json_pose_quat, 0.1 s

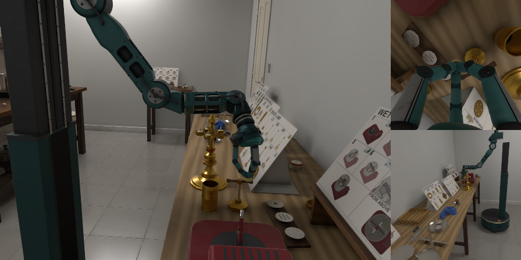R 598 -24 155, 10 -16 -98, -51 84 -19, 1, tips 0 -8 152, 7 4 151, -9 5 152. Base. Camera 521 -920 535, -11 96 -26, 99 13 4
{"arm": {"position": [0.598, -0.024, 0.155], "rotation": [0.028, -0.270, 0.958, -0.090], "gripper": 0.001, "thumb": [0.000, -0.008, 0.152], "index": [0.007, 0.004, 0.151], "middle": [-0.009, 0.005, 0.152]}, "base": [0.000, 0.000, 0.000]}

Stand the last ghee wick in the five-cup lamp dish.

{"arm": {"position": [0.587, 0.008, 0.193], "rotation": [0.027, -0.312, 0.943, -0.112], "gripper": 0.000, "thumb": [-0.001, 0.000, 0.148], "index": [0.002, 0.000, 0.149], "middle": [0.001, -0.004, 0.146]}}
